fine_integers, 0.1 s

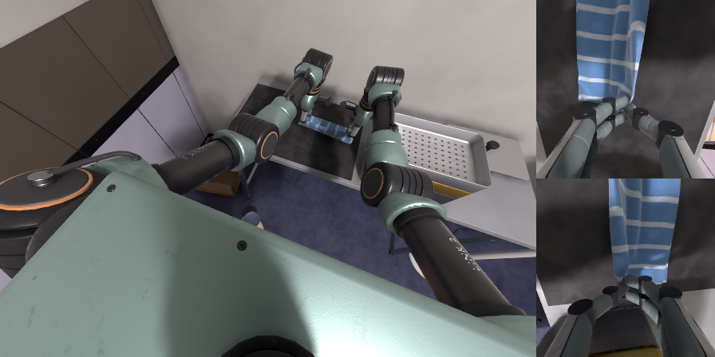R 683 -99 876, 10 0 -100, 100 0 10, 0, tips 0 -6 146, 12 7 146, -12 7 146. L 686 92 876, 9 0 -100, -100 0 -9, 0, tips 0 6 145, 12 -4 147, -12 -3 147. Base. Camera 114 24 1427, 42 17 -89, 37 -93 0
68272,-9852,87648,21756,21684,1054,0,0,-639,14569,1152,654,14611,-1152,702,14611,68582,9221,87607,-21755,21674,-977,0,0,593,14526,1152,-404,14737,-1151,-348,14684,0,0,0

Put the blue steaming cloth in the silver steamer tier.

68557,-9805,88116,21678,21609,1109,0,0,2226,12776,1152,-1518,13451,-1152,-1475,13451,68883,9227,88072,-21729,21640,-1137,0,0,-2085,12768,1151,2010,13403,-1152,1900,13426,6,-21,0
